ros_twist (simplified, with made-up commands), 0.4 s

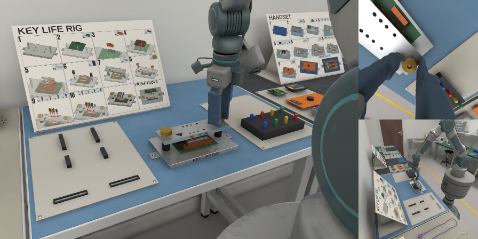R 559 -4 65, 7 -5 -100, 79 -60 9, 36. Base. Camera -105 198 396, 88 -11 -45, -12 -99 2

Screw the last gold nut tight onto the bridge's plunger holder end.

twist: {linear: {x: 0.005, y: 0.036, z: -0.001}, angular: {x: -0.01, y: 0.00, z: 2.13}}
gripper: {position: 0.036}
cmd_vel: {linear: {x: 0.000, y: 0.000}, angular: {z: 0.000}}
